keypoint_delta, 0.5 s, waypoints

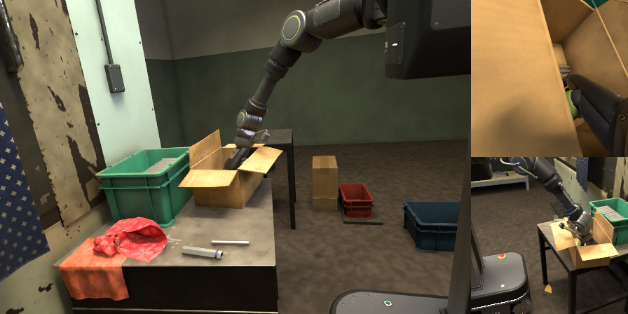R -15 356 887, 26 96 9, -90 28 -33, 1, tips 18 37 98, 22 59 96, 6 50 63, -12 47 57, -25 45 52. Camera 861, -3 28 96, 99 10 0

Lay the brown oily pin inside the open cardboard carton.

R500489500508497503494502498t500494500i499507501m500500501r500500501l500500500
